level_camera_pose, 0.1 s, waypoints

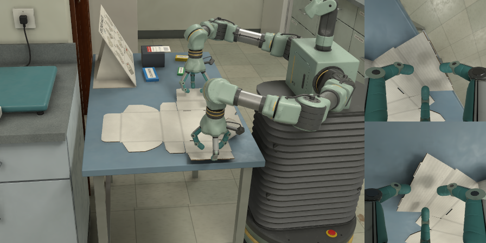R 75 831 1770, 1 100 -10, 10 -10 -99, 56, tips 0 -40 137, 30 17 135, -30 17 135. L 123 833 1297, -1 100 10, 11 10 -99, 56, tips 0 40 137, 29 -17 135, -30 -17 135. Base. Camera 867, 1 49 87, 100 -3 0
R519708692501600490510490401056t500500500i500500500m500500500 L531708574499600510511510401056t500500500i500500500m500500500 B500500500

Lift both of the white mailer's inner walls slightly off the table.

R520703687501600490510490401041t500510496m499500500 L530703579499599510510510401040t500490496
